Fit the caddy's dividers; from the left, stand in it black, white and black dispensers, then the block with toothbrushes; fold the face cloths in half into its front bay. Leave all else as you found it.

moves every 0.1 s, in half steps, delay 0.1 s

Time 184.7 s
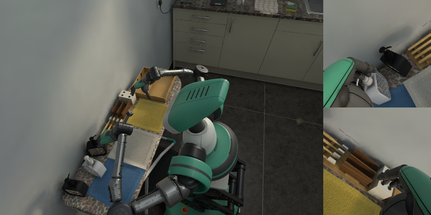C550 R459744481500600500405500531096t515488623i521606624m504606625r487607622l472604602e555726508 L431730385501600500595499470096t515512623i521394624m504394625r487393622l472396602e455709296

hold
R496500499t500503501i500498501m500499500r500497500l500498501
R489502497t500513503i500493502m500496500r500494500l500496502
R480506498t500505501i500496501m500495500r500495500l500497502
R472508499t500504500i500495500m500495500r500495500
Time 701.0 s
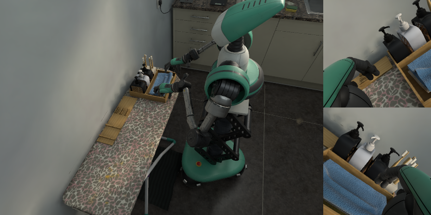C550 R513753545476597503406476525083t515498625i524595625m507595625r490541566l478539560e618698586 L495753489476596515589528464085t515504625i524403626m507403626r490459566l479460559e540733392

R506498449t500498500i500503500m500503500 L500498437t500504500i500496500m500496500
R505496450t500496500i500505500m500505500 L500498437m500497500
R505498450i500502500 L500498435t500503499i500497499m500496500
R505496450t500496499i500504500m500504500 L500498437
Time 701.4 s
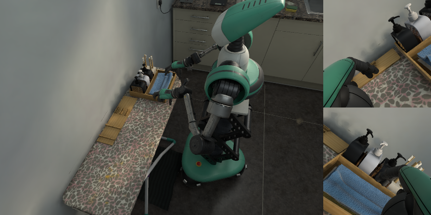C550 R514753535475597503406475525093t515493625i524601625m507600625r490541566l478539560e617708581 L495753475476596514589527464094t515508624i524398626m507399626r490459566l479460559e542727378

R505496452501500502500 L500500437t500503499i500497499m500497500
R504498454t500496499i500503499m499504500 L499500439m500498500
R505498458t500498500i500501500m499502500 L499498446499500498500e501440445
R503498465t500498499i500502499m500503500 L501498458t500502500i500496499m500498500e498446456
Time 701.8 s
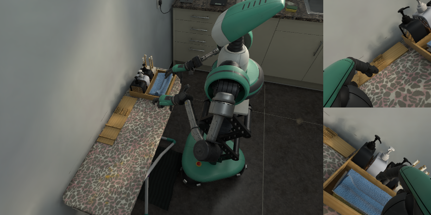C550 R515752524474597503407474525096t515489623i524605625m506605625r490541566l478539560e614719574 L495752461477596514589527464096t515511623i524397625m507395626r490459566l479460559e545714361

R503498476 L500500468
R502498487 L501500483
hold
R500500500
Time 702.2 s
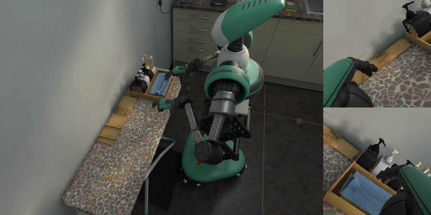C550 R515752520474597503407474525096t515488623i524606624m507606625r490541566l478539560e613721571 L495752457477596514590526464096t515512623i524394624m507394626r490459566l479460559e545708357

hold
hold
hold
hold
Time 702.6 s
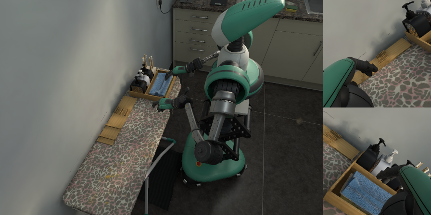C550 R515752520474597503407474525096t515488623i524606624m507606625r490541566l478539560e613721571 L495752457477596514590526464096t515512623i524394624m507394626r490459566l479460559e545708357

hold
hold
hold
hold
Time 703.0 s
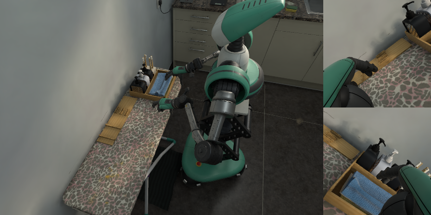C550 R515752520474597503407474525096t515488623i524606624m507606625r490541566l478539560e613721571 L495752457477596513590526464096t515512623i524394624m507394626r490459566l479460559e545708357

done
